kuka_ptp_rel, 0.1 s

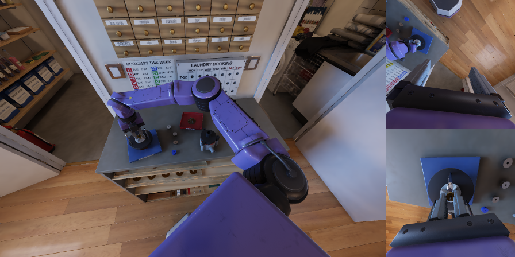R joints 101 18 68 70 79 92 28, 591 -88 99, 0 0 -100, -13 -99 0, 19. L joints 152 -1 14 47 44 -133 61, 540 171 484, 0 0 -100, 0 100 0, 94. Torso joints 779. Base. Head -40 50. Camera 109 -50 630, 49 -41 -77, -64 -77 0

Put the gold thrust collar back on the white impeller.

R: PTP_REL {A1 0.04, A2 0.18, A3 0.00, A4 0.28, A5 -0.29, A6 -0.03, A7 3.29}
R: GRIP(0.4)
